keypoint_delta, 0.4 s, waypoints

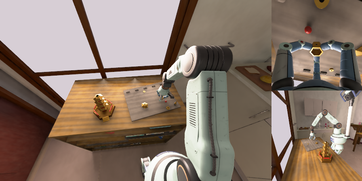R 233 683 482, 0 100 0, -100 0 -5, 25, tips 0 -22 132, 18 10 131, -17 9 132. Base. Head -6 50. Camera 715, 0 77 64, 100 0 0

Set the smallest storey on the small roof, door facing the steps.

R368442472486500488517501509t500505497i492496495m508496495
